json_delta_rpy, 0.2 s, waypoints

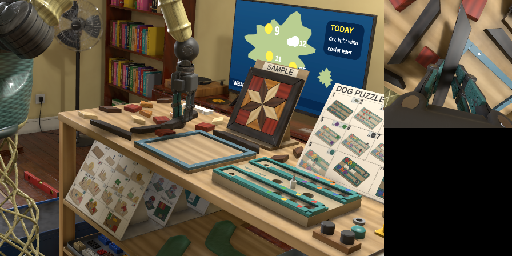R 622 -324 991, 0 0 -100, 26 -97 0, 29. Base. Camera -739 -1576 1486, 72 64 -28, 68 -73 7

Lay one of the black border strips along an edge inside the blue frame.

{"arm": {"position": {"x": -31.8, "y": -26.4, "z": -0.8}, "rotation": {"roll": 0.0, "pitch": 0.1, "yaw": -8.1}, "grip": 0.00}, "base": {"forward": 0.1, "left": 0.0, "turn_left": 0.0}}
